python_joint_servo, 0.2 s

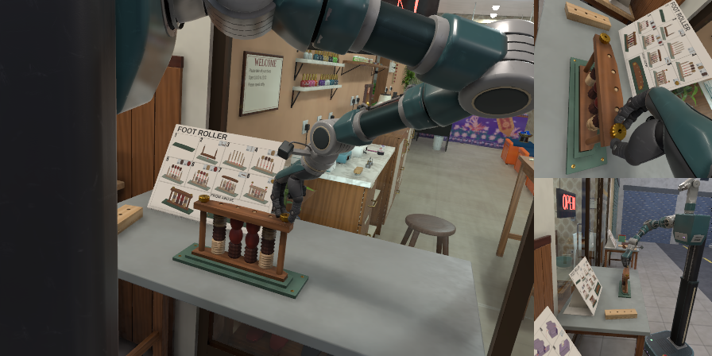R joints -13 81 -22 119 59 -29 6, 385 -287 177, -2 -1 -100, 84 54 -2, 21, tips 15 29 124, 24 64 126, 6 64 125, -10 40 66, -22 39 59. Torso joints 884. Base. Camera -457 -191 504, 96 -5 -28, -3 -100 9
arm.servo_j([-0.233, 1.411, -0.378, 2.069, 1.038, -0.513, 0.097])
arm.gripper.move(0.021)
arm.move_thumb(0.015, 0.029, 0.124)
arm.move_index(0.024, 0.064, 0.126)
arm.move_middle(0.006, 0.064, 0.125)
arm.move_ring(-0.010, 0.040, 0.066)
arm.move_little(-0.022, 0.039, 0.059)
torso.move(0.884)
base.move(0.000, 0.000, 0.000)

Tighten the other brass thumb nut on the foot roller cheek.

arm.servo_j([-0.236, 1.412, -0.378, 2.069, 1.033, -0.511, 0.100])
arm.gripper.move(0.018)
arm.move_thumb(0.016, 0.031, 0.124)
arm.move_index(0.024, 0.061, 0.125)
arm.move_middle(0.006, 0.062, 0.125)
arm.move_ring(-0.010, 0.040, 0.065)
arm.move_little(-0.021, 0.039, 0.059)
